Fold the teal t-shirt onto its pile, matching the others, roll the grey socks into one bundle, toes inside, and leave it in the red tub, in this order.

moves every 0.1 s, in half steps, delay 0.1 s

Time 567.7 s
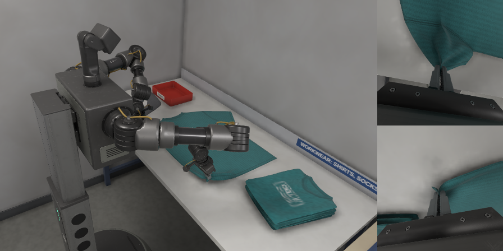C532 R541752535530593522441500581004e553653479 L454744611518598513559500419004e435644653

R510480510491500513500 L531450519495500507500
R512480511491500513500 L533450523495500507500
R514480512492500511500 L536450525495500507500e477450506
R514482515492500511500 L541454529494500508500e482456502
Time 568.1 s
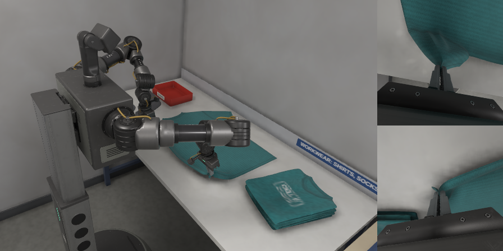C532 R543747536521597516441500581004e553648479 L460734615513599510559500419004e430634655

R517484514489500512500 L544458531494500508500e486464500
R518490513489500512500 L546466532494500508500
R518492513491500513500 L546474532494500508500
R519494515491500513500 L546484532493500510500
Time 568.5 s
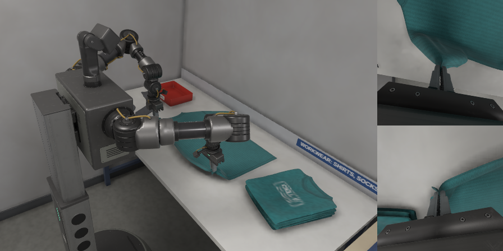C532 R547744539513599509441500581004e553645483 L469725621507600506559500419004e427626655

R519496515491500513500 L546492532493500510500
R520498514491500513500 L546498535493500510500
R520500514491500513500 L548498536493500510500
R521500515489500512500 L548498536492500511500
